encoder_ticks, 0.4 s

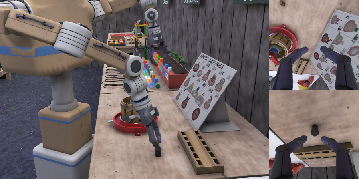R joints 80 4 -116 59 -47 -10 43, 522 -113 55, 33 8 -94, -25 97 -1, 34, tips 0 -26 146, 0 25 147. L joints 118 52 -116 124 -73 1 34, 376 320 254, 20 -2 -98, 57 81 10, 30, tips 0 23 146, 0 -23 146. Torso joints 593. Base. Camera 802 -898 533, -40 86 -31, 91 42 -2
2954,2094,724,2720,1515,1932,2538,34,0,-26,146,0,25,147,3392,2639,733,3454,1222,2064,2435,30,0,23,146,0,-23,146,593,0,0,2048

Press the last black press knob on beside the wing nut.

2911,2075,710,2662,1550,1937,2511,25,0,-22,146,0,20,147,3392,2639,733,3454,1222,2065,2435,29,0,23,146,0,-22,146,593,0,0,2048
